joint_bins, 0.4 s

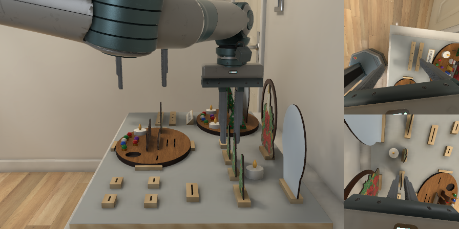R joints 75 40 -78 78 -102 90 -28, 701 -318 75, 0 0 -100, -91 42 0, 18. L joints 83 27 -85 91 -96 93 -37, 649 122 136, 0 0 -100, 98 -17 0, 128. Torso joints 714. Camera 247 -1041 343, 39 89 -24, 92 -40 -2

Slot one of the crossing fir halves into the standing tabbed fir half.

128 128 128 127 128 128 127 0 128 128 128 128 128 128 128 254 128
